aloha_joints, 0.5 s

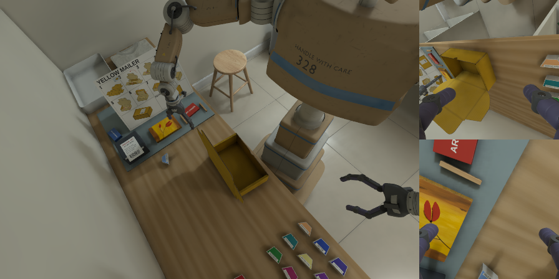R joints 86 60 -117 84 -54 1 15, 378 -465 100, 7 4 -100, -17 98 3, 119, tips 0 -68 146, 0 68 147. L joints 83 83 -106 126 -36 15 15, 293 251 231, 14 -70 -70, 49 67 -57, 80, tips 0 49 147, 0 -48 147. Torso joints 621. Base. Camera 653 83 950, -30 -38 -88, -64 76 -11
[1.455, 1.444, -1.844, 2.193, -0.631, 0.262, 0.265, 0.63, 0.000, 0.049, 0.147, 0.000, -0.048, 0.147, 1.499, 1.051, -2.049, 1.472, -0.940, 0.022, 0.263, 0.94, 0.000, -0.068, 0.146, 0.000, 0.068, 0.147, 0.621, 0.000, 0.000, 0.000]

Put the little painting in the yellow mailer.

[1.456, 1.444, -1.844, 2.193, -0.632, 0.262, 0.266, 0.63, 0.000, 0.048, 0.147, 0.000, -0.048, 0.147, 1.436, 1.065, -2.060, 1.265, -0.777, 0.020, 0.396, 0.95, 0.000, -0.068, 0.146, 0.000, 0.068, 0.147, 0.621, 0.000, 0.000, 0.000]
